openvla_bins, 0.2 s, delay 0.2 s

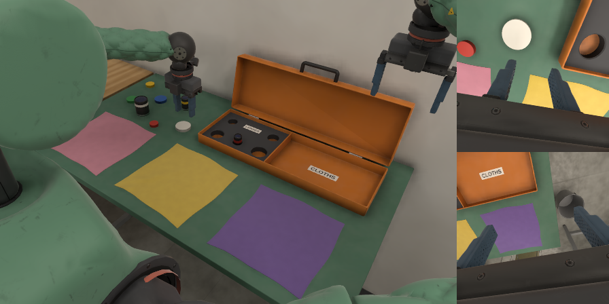R 368 -114 745, -1 78 63, 82 37 -44, 110. L -140 -135 1148, -1 78 62, 82 36 -44, 47. Camera 714, 1 -78 -63

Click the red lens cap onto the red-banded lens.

128 128 128 128 128 128 255 99 121 139 128 128 128 116
